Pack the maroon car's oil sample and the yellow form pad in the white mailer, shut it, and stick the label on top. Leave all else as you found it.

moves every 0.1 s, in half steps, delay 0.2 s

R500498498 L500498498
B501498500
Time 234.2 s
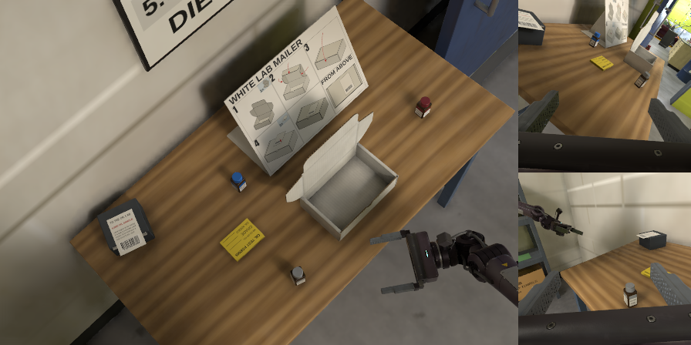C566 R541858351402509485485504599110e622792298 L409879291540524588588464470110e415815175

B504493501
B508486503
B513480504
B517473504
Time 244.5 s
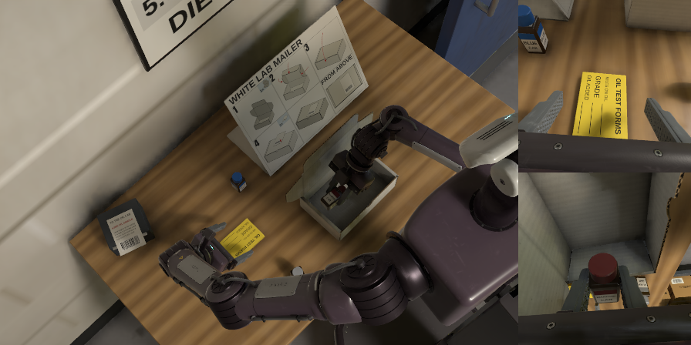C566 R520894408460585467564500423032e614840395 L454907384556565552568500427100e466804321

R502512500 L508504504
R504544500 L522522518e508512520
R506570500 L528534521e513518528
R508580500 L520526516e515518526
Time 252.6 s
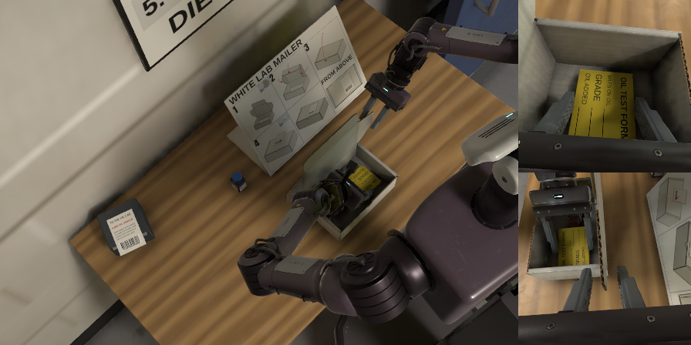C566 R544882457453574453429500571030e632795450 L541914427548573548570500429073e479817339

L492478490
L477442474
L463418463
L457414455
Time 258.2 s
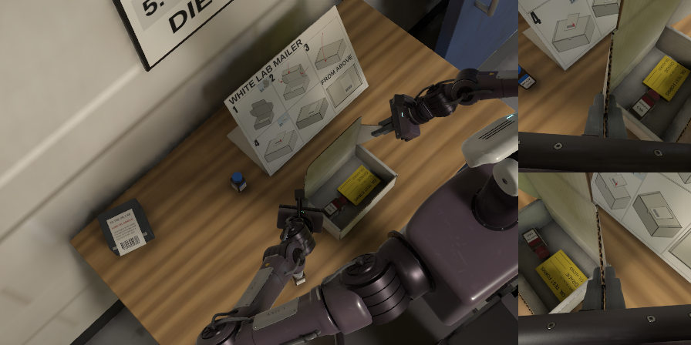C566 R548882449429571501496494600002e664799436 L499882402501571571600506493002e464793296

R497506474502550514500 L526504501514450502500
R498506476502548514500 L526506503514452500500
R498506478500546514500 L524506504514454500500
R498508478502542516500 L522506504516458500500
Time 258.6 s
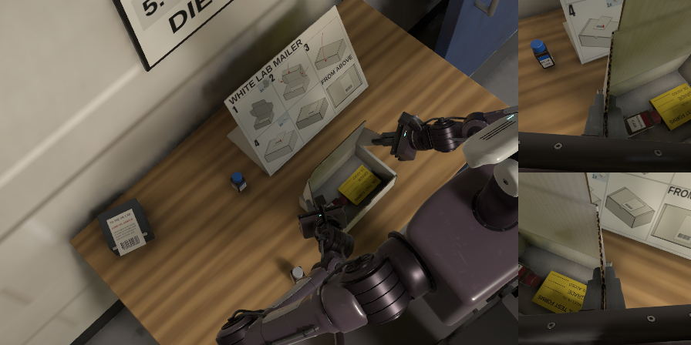C566 R548883444430564532536493593002e667806429 L505883401470564571594507533002e472811302

R498508480504536516500 L522506504516464502500e594574522
R500508482504532518500 L522506502518470504500e614568486
R500510482506526520500 L520506498520474506500e621556464
R502512482512520522500 L516510496522480510500e607538468
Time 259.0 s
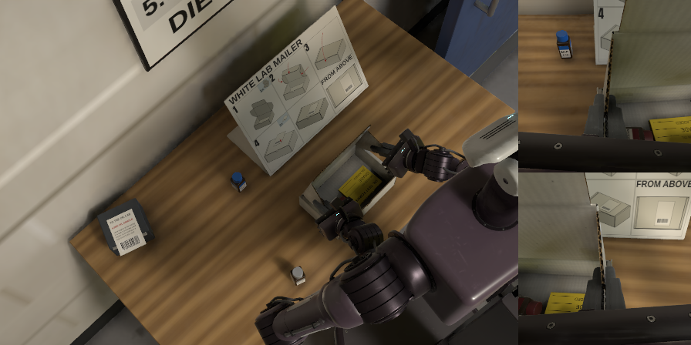C566 R548885440438556555564497576002e661820419 L509885402447556564578503562002e491830311

R506516484516514522500 L512514494522486514500e586522480
R508520486518510522500 L512516492522492518500e568514489
R508520488522504522500 L510518492522496520500e558510495
R508520490524502522500 L508518492522500520500e556508499
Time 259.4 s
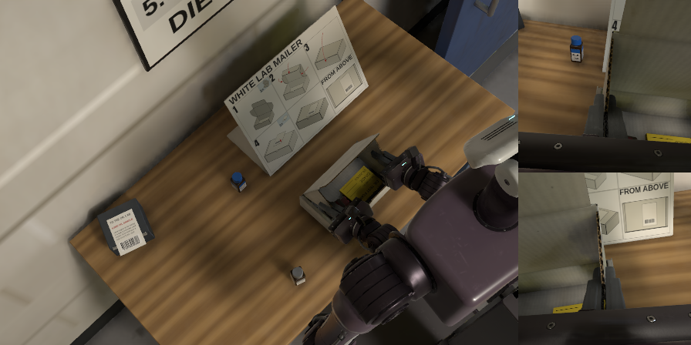C566 R548887437440542568576503565002e655829410 L512887402433541562567497574002e514839305

R508522490522502522500 L508518492522500522500e560506505
R508522490522502522500 L508520492522500522500e568506515
R506522492524502522500e457530445 L508520492522500522500e577504526
R506516492518500516500e465522449 L508516492516500516500e563500527
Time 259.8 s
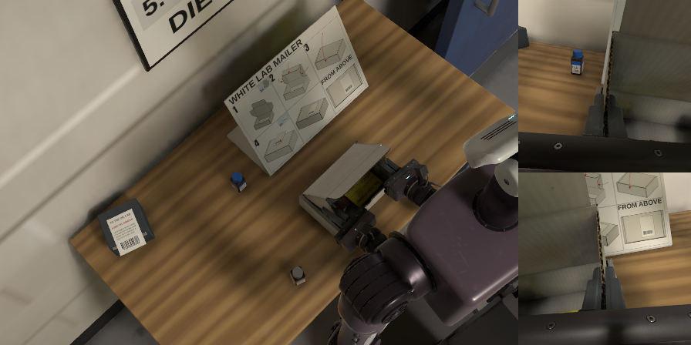C566 R550892435436519574576506565002e650834403 L513892400428518566567495574002e527841305

R504508494 L506506494508500506500e530498513
R500502498502502502500
hold
R500500498
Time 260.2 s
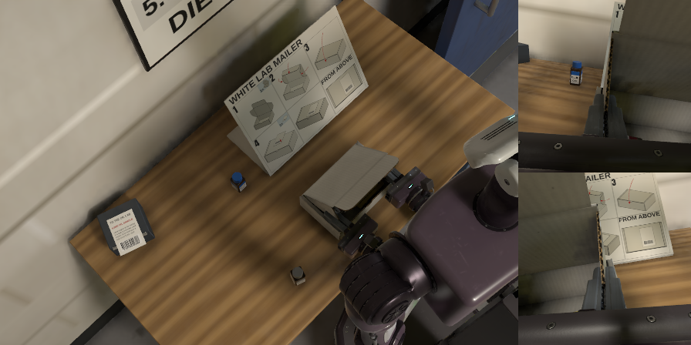C566 R551895434434503575575506566002e643838394 L515895399426502568567494574002e539841309

hold
R500500498502500500540
R500500498502500500540
R500500498502500500540
R500500498502502500540
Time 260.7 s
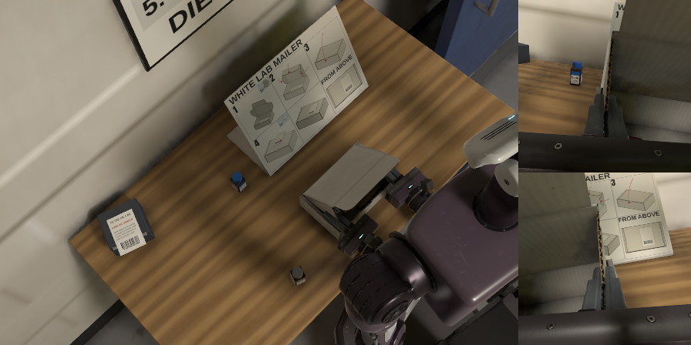C566 R551895434434502575575507565002e643839394 L515895399426502568567494574002e539841310

R498498498500502500535
R500498500500500500500
R500498500
hold
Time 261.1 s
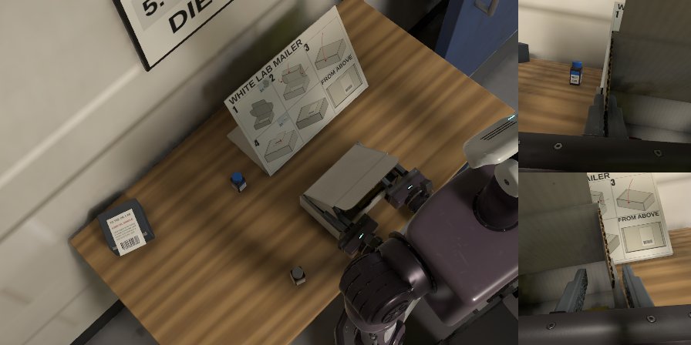C566 R551895434435502576576507565042e642839393 L515895399426502568568494574002e539841309

hold
hold
R506496492
R533492463500498500500
R559486441500492498500e560484489
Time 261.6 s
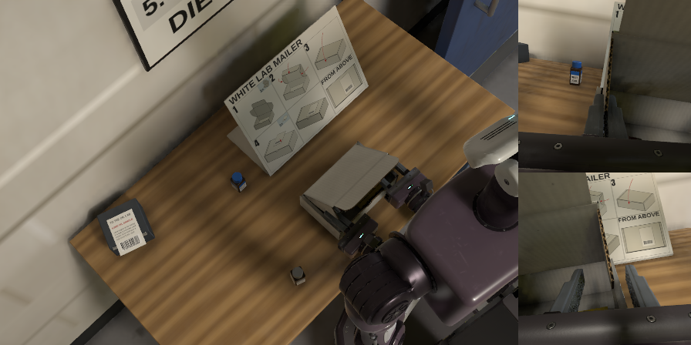C566 R551895434435502576576507565050e642839393 L515895399426502568568494573002e539841309

R559474463498476490500
R548464501496458482500
R538460523494448478500
R529454527493444474500
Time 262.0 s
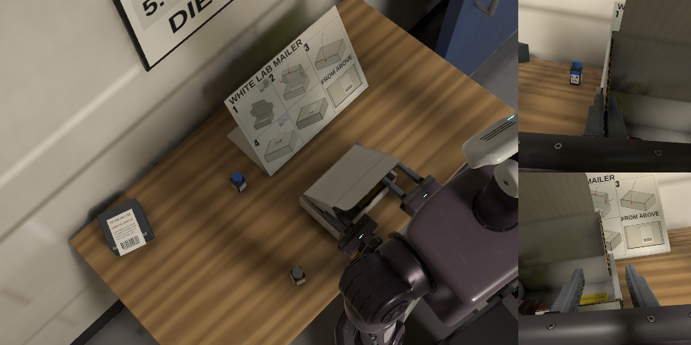C566 R560892426429505570570505571050e655834396 L515895399426502568568494574002e539841309

R516442524493440470500
R496428516493440464500
R482418508495440462500
R476416502497440462500
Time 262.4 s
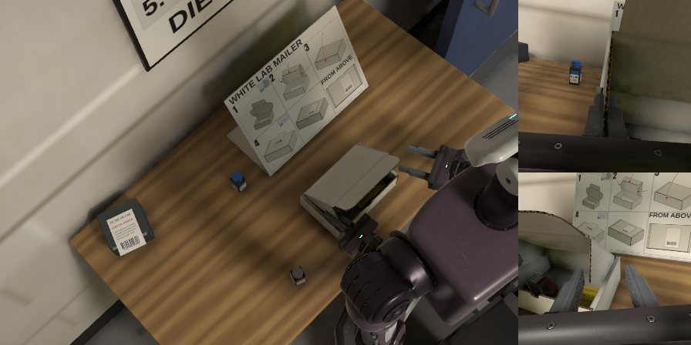C566 R567882432410524535536499593050e674807421 L515895399427502568568494573002e539841309

R470426497499442462500
R449446475509442466500
R429468455519442470500 L500500498
R413486440526446475500
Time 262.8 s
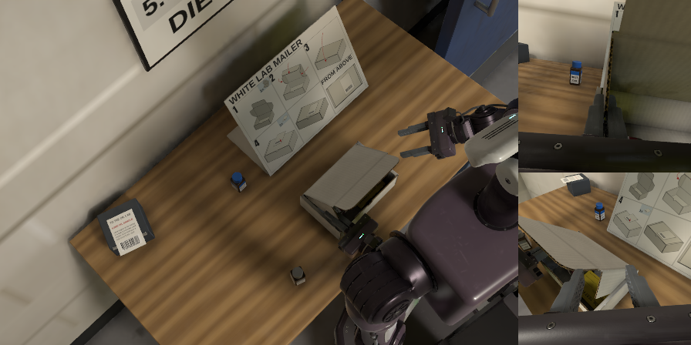C566 R562865433414550495492497600050e680781429 L515895399426502568568494574002e539841309

R405498432530448481500
R405504428530448483500e367556559
R419508434528454485500
R459520449520472492500
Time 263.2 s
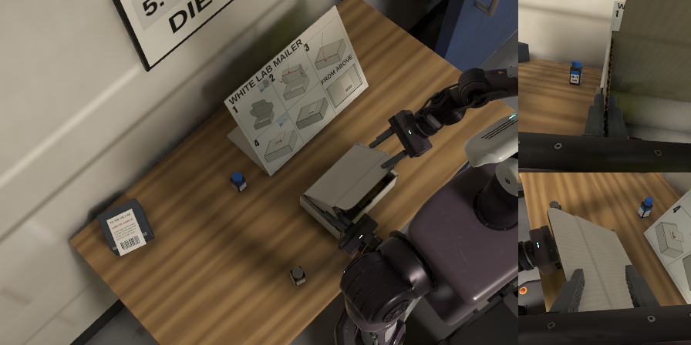C566 R544861421432568473451485586050e663793440 L515895399426502568567494574002e539841309

R497530462512488498500
R515536474508498504500
R516538482508500508500
R512546490508500508500
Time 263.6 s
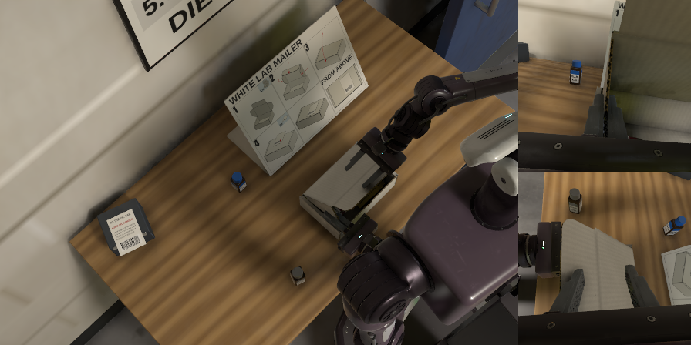C566 R533866410444577469432477569050e645799445 L514895399427502568568494573002e539841309

R504548496508502508500
R496546502508502506500
R490544508506500504500
R482538516
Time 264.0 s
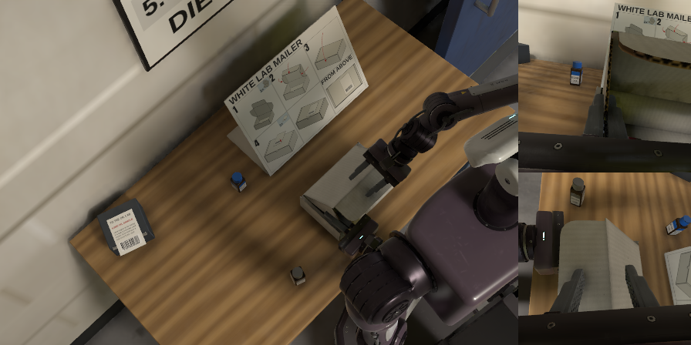C566 R535874407439575474433469568049e649802442 L515895399426501567567494574002e540841310

R478528522498502498500
R482512518
hold
hold
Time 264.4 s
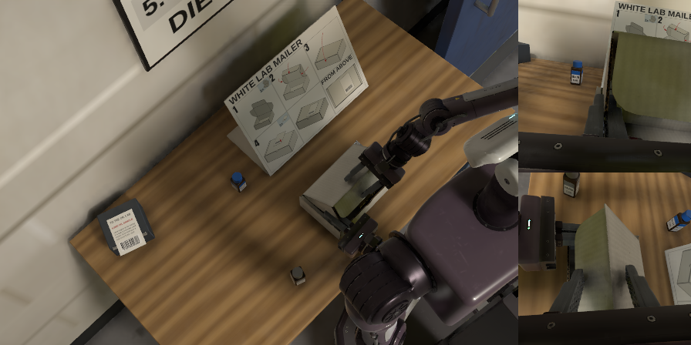C566 R532881410439575474433468567050e645805442 L515895399426503567567494574002e539841310

R498500502502502502485 L502498496502502500510
R498500502 L502498496
hold
hold
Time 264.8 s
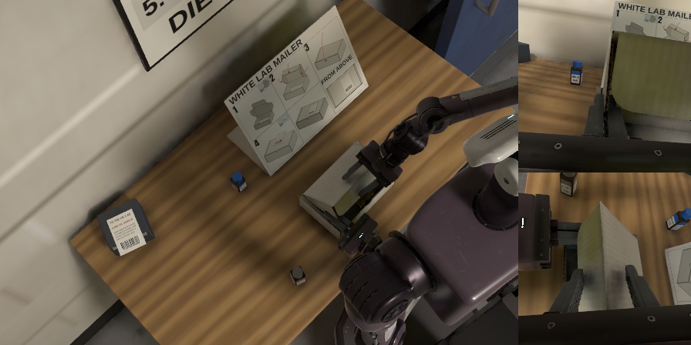C566 R532882411439575474433468567050e644806442 L515895399426503567567495574002e539841309

hold
hold
hold
L520498478e516498484
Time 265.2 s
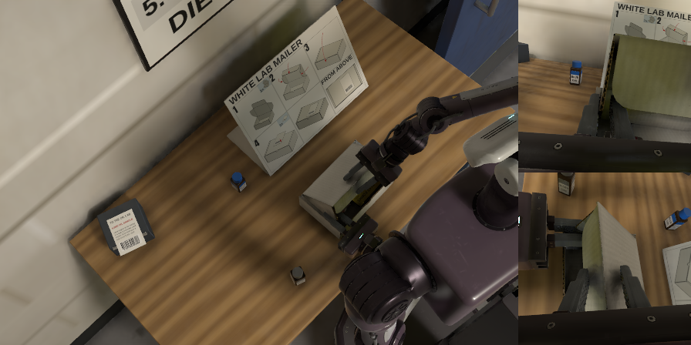C566 R531882412438575475433467567037e644806442 L515895399426502568568494573012e539841309

L551496447500500496500e541490459
R504508494504500506500 L555494429500500486500e535480427
R508522490512500514500 L533488427499502474500e508472400
R508528486516500516500e514502494 L511486436499502470500e490468398
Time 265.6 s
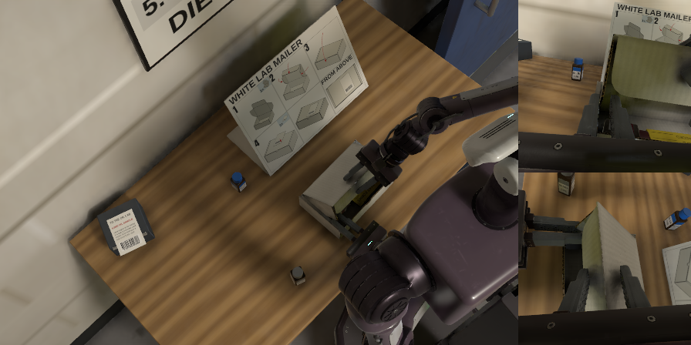C566 R531882412437574475434466567037e645806442 L522895392427505568567492573012e543840305

R506528488516502516500e492482514 L501486448499502472500e488466416
R504524492516502516500e469462533 L499488458499502474500e493466430
R508528494514500514500e449460539 L499492474500502482500e495476454
R510532496514500512500e437470531 L500496488
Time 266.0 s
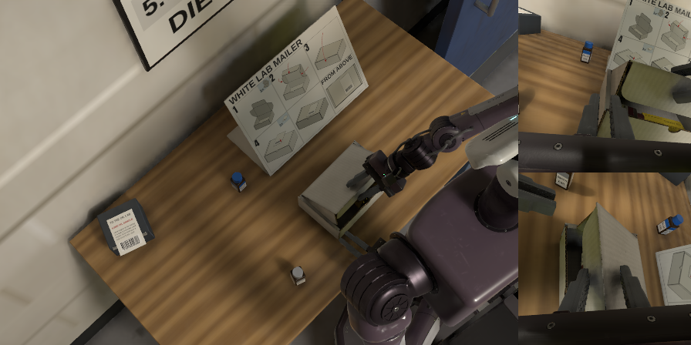C566 R533887409429568484439451562037e646805442 L525892379430521569565478573012e543833284

R508526498510502508500e450486517
Re478494506
R502504502500500500500
hold
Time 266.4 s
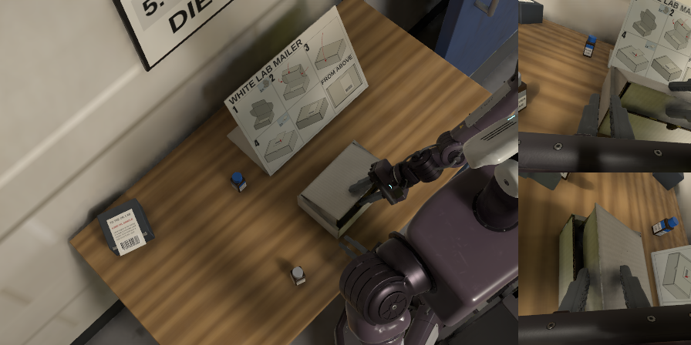C566 R534892408424564490443441557037e635799448 L524891377432525569564475572012e542830278

R502500500
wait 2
L500500498
L500502498
hold
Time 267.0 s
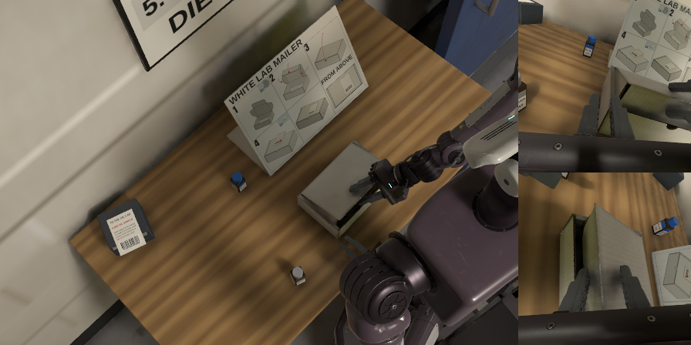C566 R534893408424564489443441557037e635799448 L525891377432524569565475572012e542830278

hold
R504500496486500486511 L450494491508498488524
R508502492471498473500 L402490484516498478500
R506504492465498465500 L382488480517500474500
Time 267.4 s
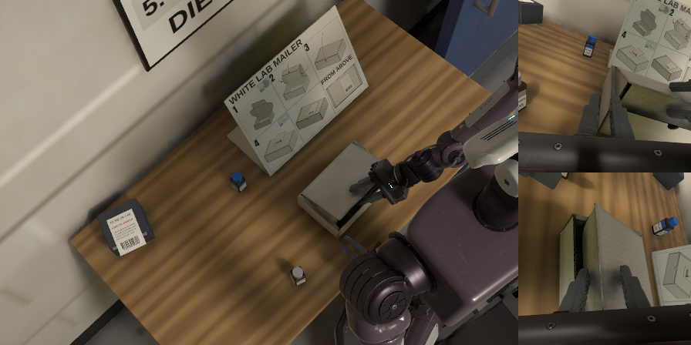C566 R534893408424564489443441557037e635799448 L524891377432524569565475572012e542830278

R506510490463498461500 L382488480519500474500
R506510492463500461500 L384486480519498474500
R506510492463500461500 L388486480517498474500
R508510492463500461500 L390486482517498474500
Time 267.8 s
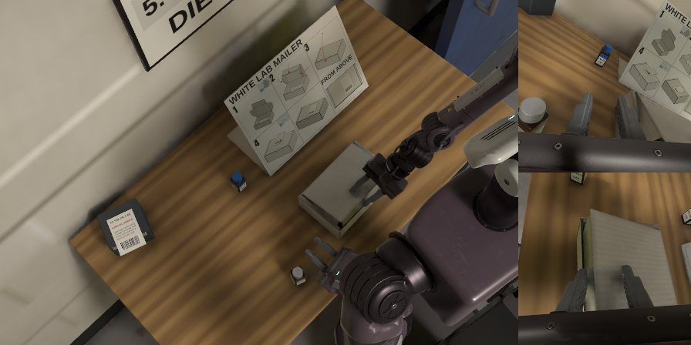C566 R536894407441575471432472567048e630793451 L501889374436528572557455568036e525824269

R508512492467500465500 L388486482517498474500
R506514494475500474500 L388486480517498474500
R506516494484498484500 L390486480517498474500
R506510496492498492500 L390486482517498474500
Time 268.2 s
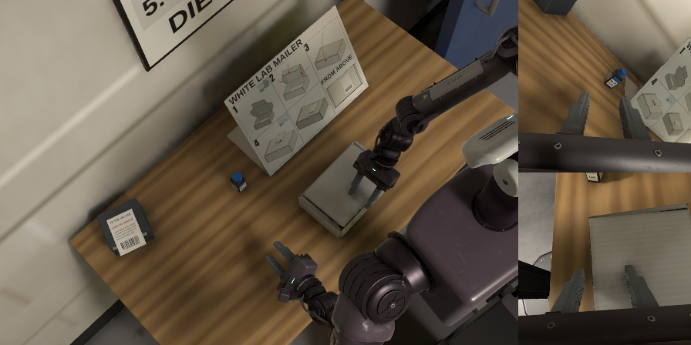C566 R537896406462578451430510570048e620792452 L475887370441530575545435561036e508814264

R504496500500500498500 L388484482517498474500
R504460512506506508500 L388486482517498474500
R503420528508514518500 L390484482518498476500
R503410554506524524500 L392482482518498476500
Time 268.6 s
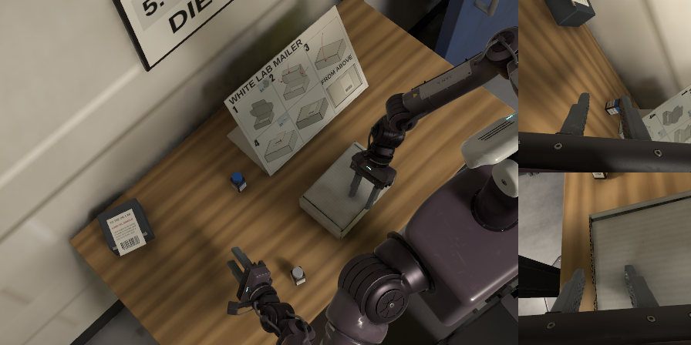C566 R537897406469577445430521569048e616793451 L450884366447531578529420552036e495804264

R508420576502534524500 L390484482517498474500
R506424586499538526500 L390484482517498474500
R504424588497540526500 L388484482517498474500
R506426590497540526500e584478478 L388486484517498474500
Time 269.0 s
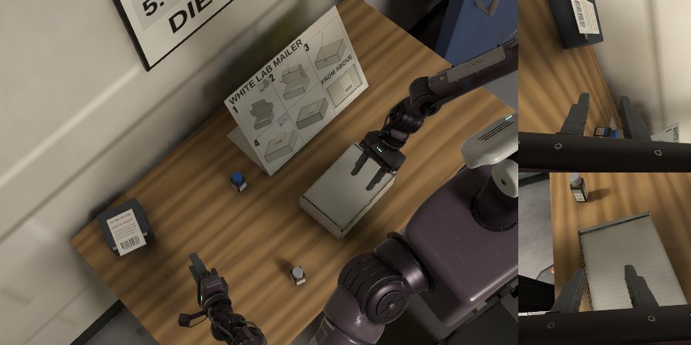C566 R538880417448573456442508581048e636785453 L424881362452530582512409540036e488801267

R508430584498536524500e570482477 L390488490516498476500
R505456552498522516500e540490485 L406496522512498482500
R502484518 L429502549506500490500
R500498504500502502500 L463502541502500496500
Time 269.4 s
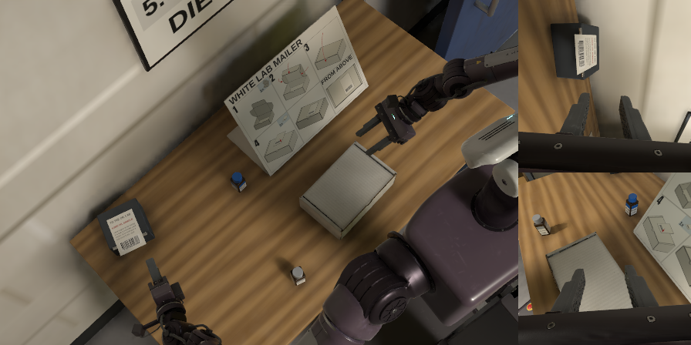C566 R539864436425561473467501594048e655781448 L399878360457528586493404528036e483806275

R502500500 L490498516
hold
hold
hold
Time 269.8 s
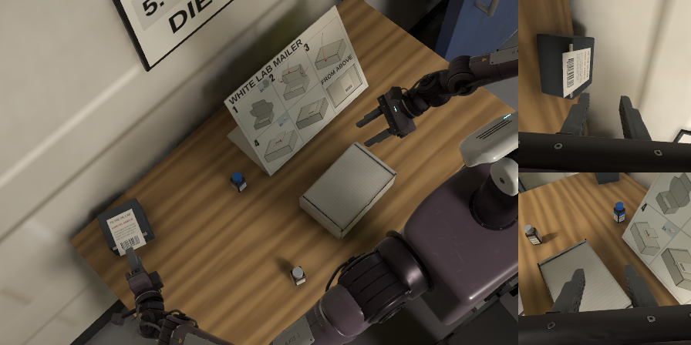C566 R538863439423559476470500595048e657780447 L389879367458527587488404524036e478811287

hold
R502502504 L502498502
R502502504 L504496502
hold
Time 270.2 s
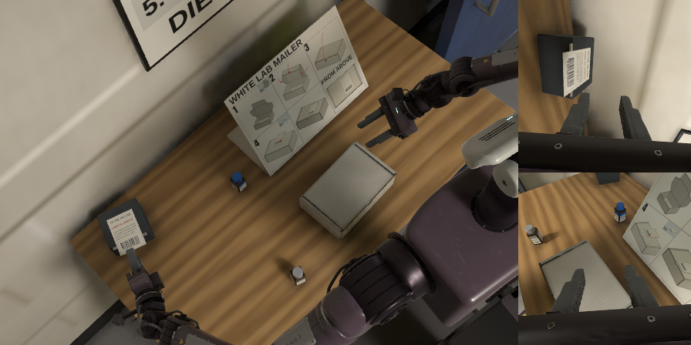C566 R539863438423559476470500595048e657780447 L389879367458527587488404524036e478811287

hold
hold
L504498500
R502502500 L504502500
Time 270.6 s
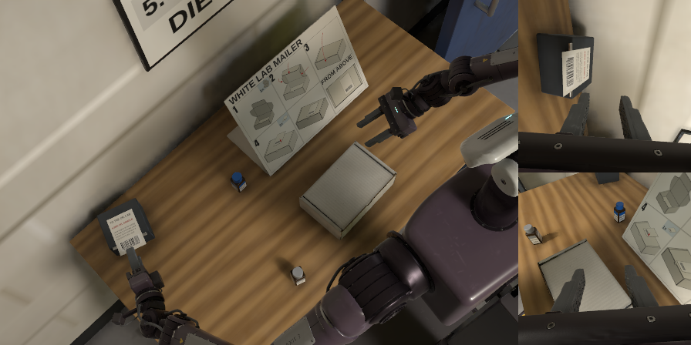C566 R539863438423559476470500595048e657780447 L389879367458527587488404524036e479811286

R502514500e496516502 L504512500e498514504
R504532500e498532502 L504528500e498532502
R504544500e496544502 L502542500e500546504
R502550500e496548502 L502548500e500550510
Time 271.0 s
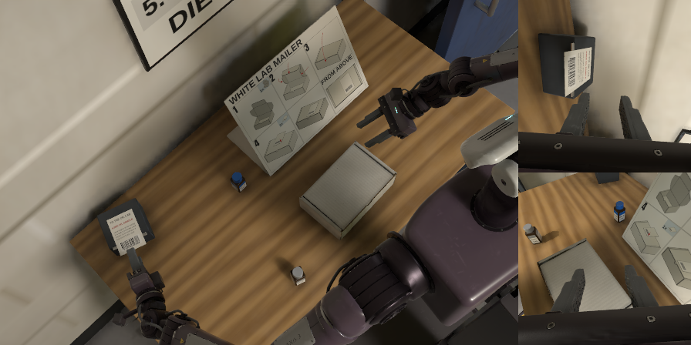C566 R539864438423559476470500595048e656781447 L390880367458527587488404525036e478812287

R502550500e494548502 L502546500e500548510
R504544500e496546500 L502542500e498544506
R504534498e500542500 L504534498e498540498
R504520498e502530500 L504518498e498526492
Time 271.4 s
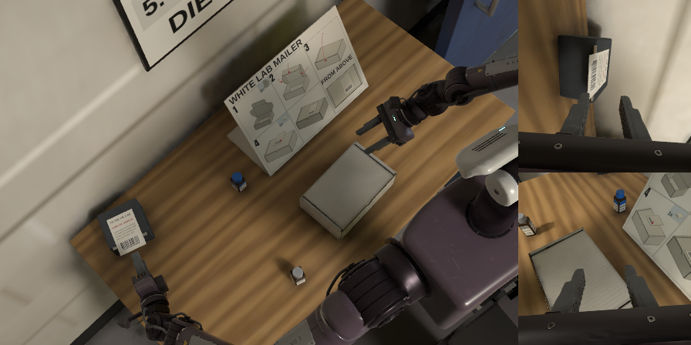C566 R539875439423559476470500595048e656792448 L390891367458527587488404524036e479822288

Le498510496
R502498500
hold
hold
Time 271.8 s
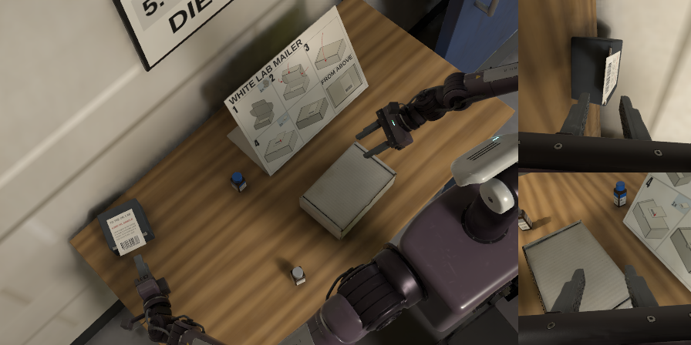C566 R539881438423559476470500595048e657798447 L390896367458527587488404524036e478828286

hold
R504500500500500500460 L488504514
R504500498500500500460 L475510529
R502500500500500500460 L473510535
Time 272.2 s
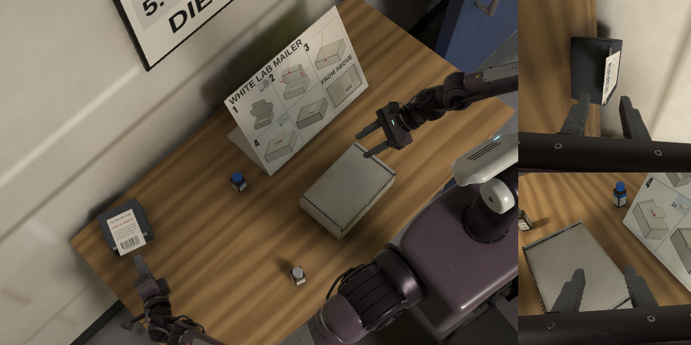C566 R539880439423559476470500595048e657798447 L389896367458527587488404524036e478828286

R502498500500500500460 L477510532498500500500
R502498500500500500470 L485504526
L490500520
R504498498 L494500516
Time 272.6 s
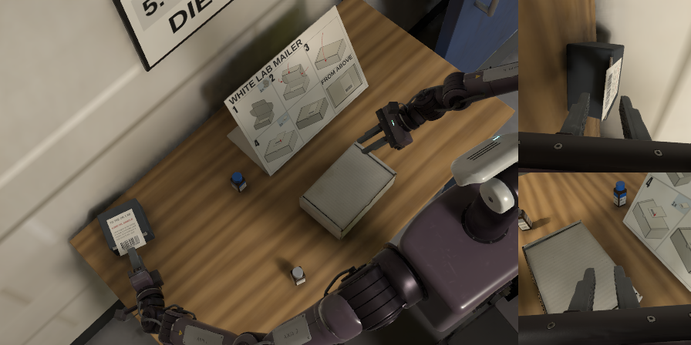C566 R539880439423559476470500595015e657798447 L383899374458528587488404525036e475831299

L496498516
L498496510
hold
hold
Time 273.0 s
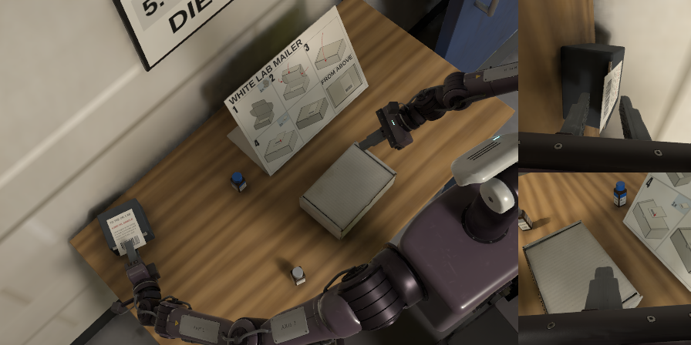C566 R539880438423559476470500595000e657798447 L381900378458528586488404525036e474831305

hold
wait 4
R504498498 L504496498
hold
hold
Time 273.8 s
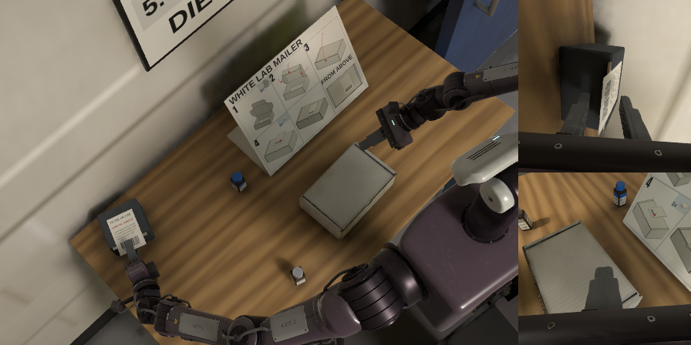C566 R539880439423559476470500595000e657798447 L381900379458528586488404525036e473831306

hold
L504496500500500500464
hold
hold
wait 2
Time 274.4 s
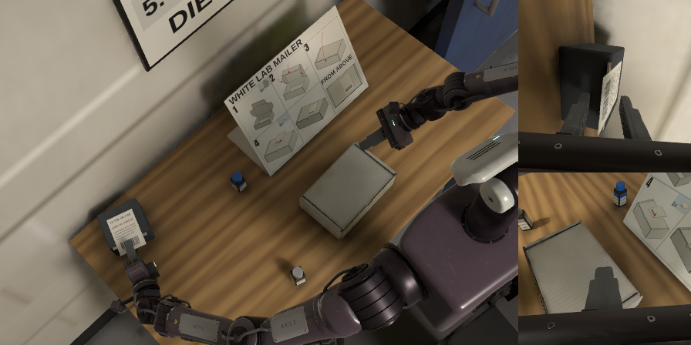C566 R539880438423559476470500595000e657798447 L381899379458528586488404525035e473831305

hold
hold
hold
hold
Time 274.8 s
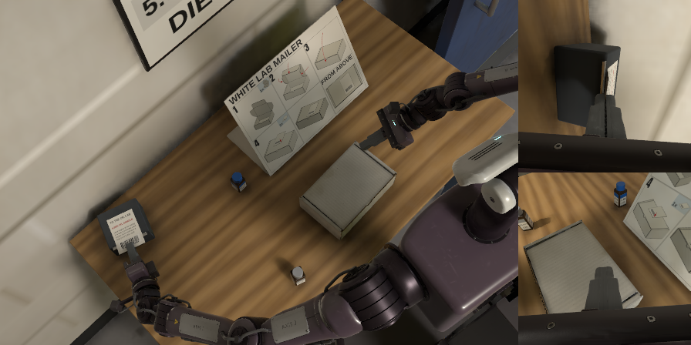C566 R540880438423559476470500595000e657797447 L381898379458527587489404524000e473831305

hold
hold
Le494494510
L506502494
L512486482498500498500
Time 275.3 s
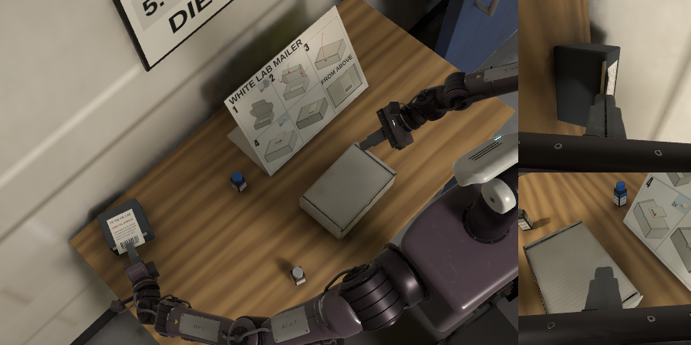C566 R539880438423559476470500595000e657798447 L381898379458526587489403524000e473831306

L521460468502500502500
L541430453510500506500e506458400
L563420461514500508500e510452404
L592448490510496506500e514456422
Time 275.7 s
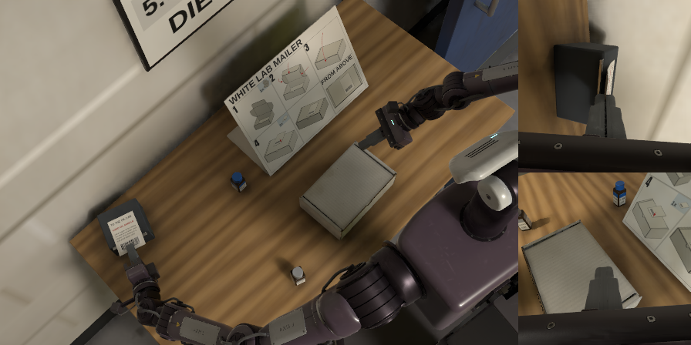C566 R539881439423559476470500595000e657797447 L382895376457526587489403523000e474828297

L608474516506494504500
L617486526504492502500
L619488524502492500500
L620490522502494500500
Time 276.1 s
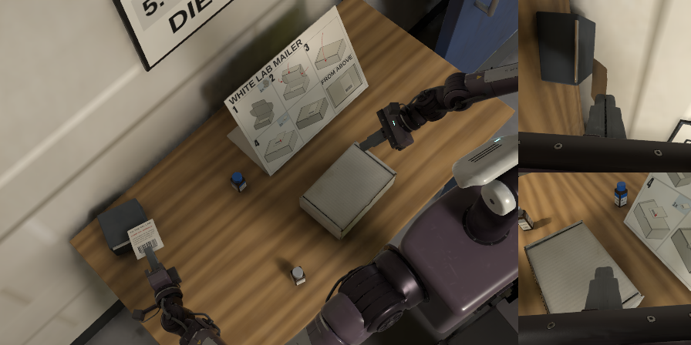C566 R539880438423559476470500595000e657797447 L401883372454518587492402516000e476817278

L618490522502494500500
L618490522500492502500
L618490522500492502500
L619492524502494500500
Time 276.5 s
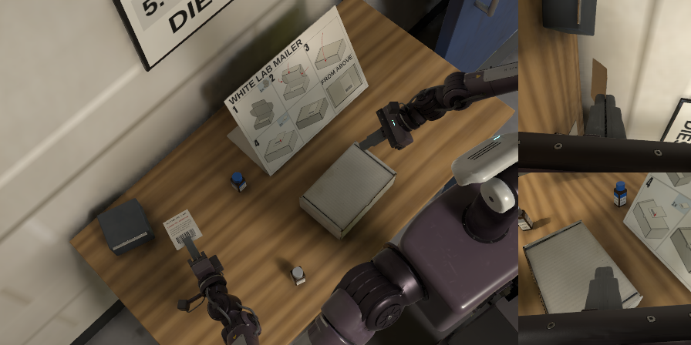C566 R539880438423559476470500595000e657797447 L426881378449517584491402515000e478812272

L619490524502494500500
L618490522502492500500
L616492522502492502500
L616492522500494502500
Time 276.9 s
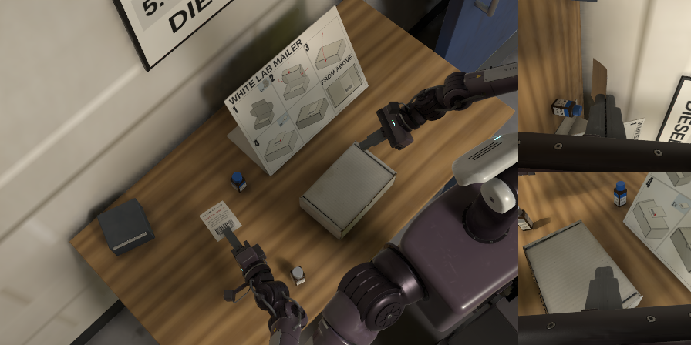C566 R539880438423559476470500595000e657797447 L452880383444517581490402514000e485819270

L617490524500494500500
L617494526502492500500e580570522
L617498530502492502500e589570532
L615502532500492502500e595564540
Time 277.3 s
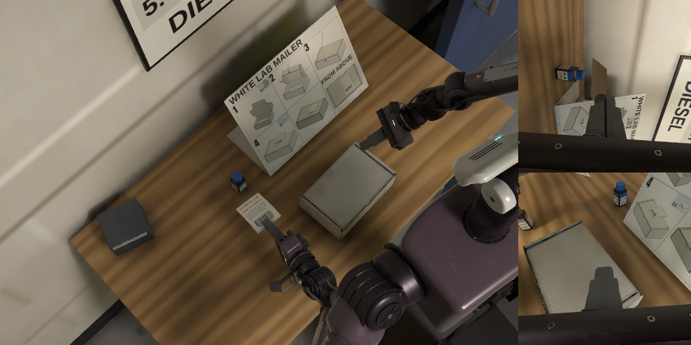C566 R539880438423559476470500595000e657797447 L478878388439517578489402514000e500834270

L613506536500492500500
L611510540502494500500
L609514542502494500500
L607516544500492500500e613526562
